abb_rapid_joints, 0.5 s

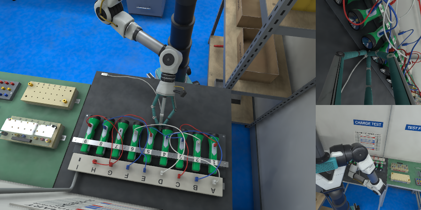R joints -18 24 -27 109 -35 -67 139, 436 -316 822, 60 -40 -69, -19 -91 36, 5, tips 0 -13 199, 1 1 198, -11 7 199. Torso joints 518. Base. Camera 668 -429 1594, -39 16 -91, 40 92 0
MoveAbsJ [-18.5,23.5,-27.3,109.4,-34.8,-67.2,138.8], vmax, fine, tool0;
g_MoveTo 5.2;
Set_thumb [0.0,-12.7,198.6];
Set_index [1.1,0.7,197.5];
Set_middle [-10.7,7.3,199.4];
Set_torso [518.2];
Set_base [0.0,0.0,0.0];

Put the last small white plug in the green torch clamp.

MoveAbsJ [-18.3,23.4,-27.4,109.2,-34.8,-67.1,138.8], vmax, fine, tool0;
g_MoveTo 15.3;
Set_thumb [0.0,-17.5,198.9];
Set_index [4.6,3.0,197.5];
Set_middle [-15.2,8.8,199.3];
Set_base [0.0,0.1,0.0];
